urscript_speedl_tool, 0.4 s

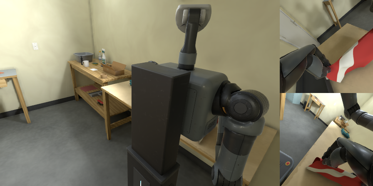R 394 503 730, -7 99 9, -64 -11 76, 0, tips 15 36 125, 23 47 124, 6 48 125, -13 48 121. L 562 503 870, -6 99 8, -64 -10 76, 0, tips 16 -33 122, 23 -45 123, 6 -44 123, -13 -48 121. Base. Camera 1448, 1 40 92, 100 -2 0

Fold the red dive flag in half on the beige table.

speedl(in_tool([-0.002, -0.080, 0.048, -0.18, 0.00, 0.00]), a=5) # right
rq_move(255) # right
set_thumb([0.000, 0.000, 0.000]) # right
set_index([0.000, 0.000, 0.000]) # right
set_middle([0.000, 0.000, 0.000]) # right
set_ring([0.000, 0.000, 0.000]) # right
speedl(in_tool([-0.001, -0.081, 0.050, -0.20, -0.01, -0.01]), a=5) # left
rq_move(255) # left
set_thumb([0.000, 0.000, 0.000]) # left
set_index([0.000, 0.000, 0.000]) # left
set_middle([0.000, 0.000, 0.000]) # left
set_ring([0.000, 0.000, 0.000]) # left
set_base([0.000, 0.000, 0.000])
